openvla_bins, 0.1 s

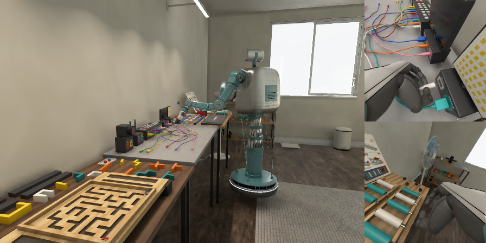R 606 -262 2869, -41 87 27, 26 -17 95, 9, tips 18 30 106, 18 64 108, 6 43 74. L -65 14 2239, -50 65 57, 15 -59 79, 1, tips 17 -35 106, 21 -56 109, 7 -46 63. Base. Camera 436, 0 -98 -18

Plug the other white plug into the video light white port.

128 128 128 128 128 128 24 128 128 128 128 128 128 128 128 128 126 128 128 128 127 128 0 129 128 128 128 128 128 128 128 128 128 128 128
